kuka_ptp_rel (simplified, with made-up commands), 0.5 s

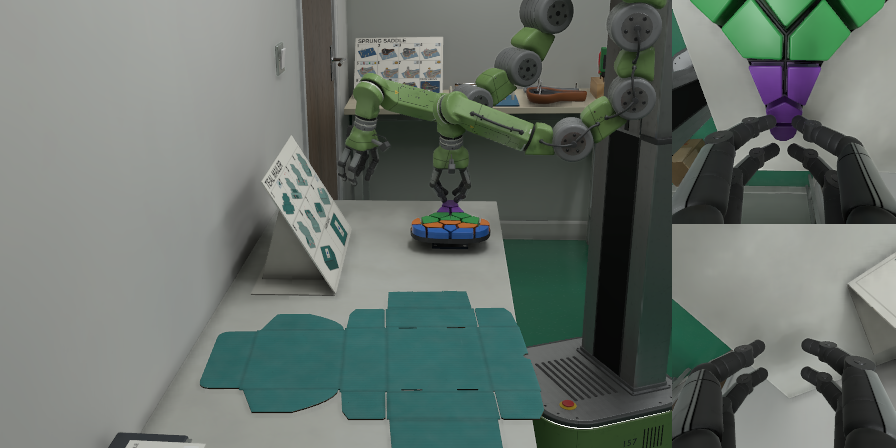R joints -4 30 17 61 123 127 103, 648 -211 115, 13 -19 -97, 84 55 0, 40, tips 18 -28 146, 18 28 146, -18 27 146, -18 -28 146. L joints -27 -3 42 72 139 141 -47, 436 -48 84, -9 -21 -97, 91 -41 0, 16, tips 19 16 146, 18 -17 146, -18 -12 146, -18 12 146. Torso joints 724. Base. Camera 1328 1909 769, -26 -90 -34, -96 29 -3

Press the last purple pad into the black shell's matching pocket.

L: PTP_REL {A1 0.18, A2 0.26, A3 -1.33, A4 0.13, A5 1.21, A6 -1.72, A7 0.87}
L: GRIP(0.0)
L: SET_thumb({thumb_x 0.0, thumb_y -5.9, thumb_z -2.0})
L: SET_index({index_x 0.0, index_y 7.1, index_z -1.6})
L: SET_middle({middle_x 0.0, middle_y 7.3, middle_z -2.3})
L: SET_ring({ring_x 0.0, ring_y -7.3, ring_z -2.3})
